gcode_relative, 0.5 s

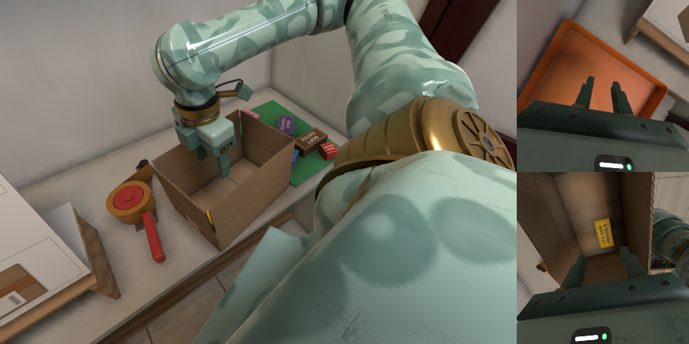R 355 -277 201, 0 -2 -100, -99 17 -1, 61. L 390 459 183, 43 -1 -90, 0 -100 1, 32. Base. Head -57 50. Camera 108 -64 547, 34 -54 -77, -84 -54 0

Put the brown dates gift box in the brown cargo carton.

T1 G91 G1 X-8.1 Y-127.7 Z18.2 A-6.0 B1.6 C-3.0 S69.1
